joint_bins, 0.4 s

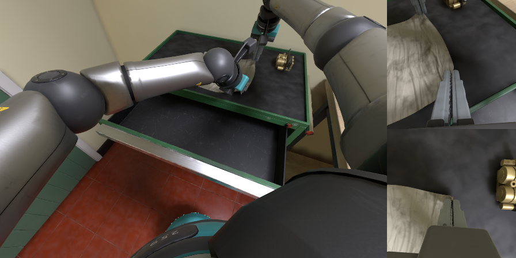R joints 77 50 -64 45 -120 80 -140, 537 -503 997, 22 -25 -94, -73 -69 1, 2. L joints 79 -14 -94 73 -123 42 32, 392 -343 998, 28 -69 -67, -92 -39 1, 2. Torso joints 290. Camera 77 -28 1329, 54 -22 -81, -38 -92 0

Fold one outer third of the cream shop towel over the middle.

137 137 129 136 129 139 124 13 137 123 135 132 131 139 133 0 128
